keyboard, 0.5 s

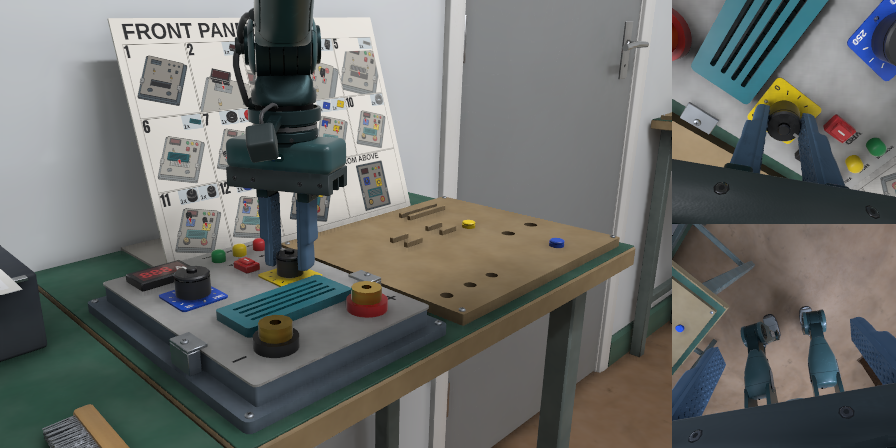R 529 -1 834, 0 100 0, 99 0 15, 110. L -50 226 615, 0 100 1, -92 0 38, 26. Base. Camera 269, 0 30 95, 100 1 0

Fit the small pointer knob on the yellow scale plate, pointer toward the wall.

L> r15 x26
